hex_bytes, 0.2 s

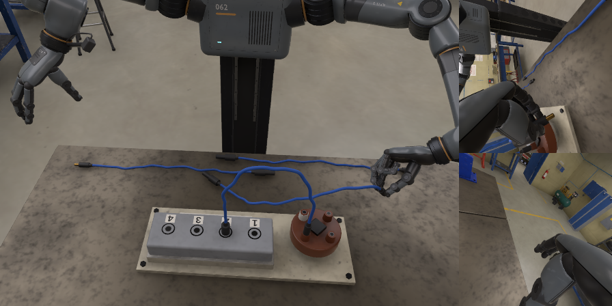R -411 528 683, -1 100 1, -78 0 -62, 96, tips 17 -13 122, 29 106 123, 6 107 125, -18 107 121. L 378 707 586, -50 72 -48, 59 -12 -80, 9, tips 16 -32 123, 24 -57 125, 6 -58 124, -14 -42 56. Base. Camera 856, 0 71 71, 100 0 0

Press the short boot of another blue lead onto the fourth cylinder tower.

8008008008008008000008008008008008008008008008008008008006CC7F18DE70F6AF735FFF800800800800800800800800800800800800800800800
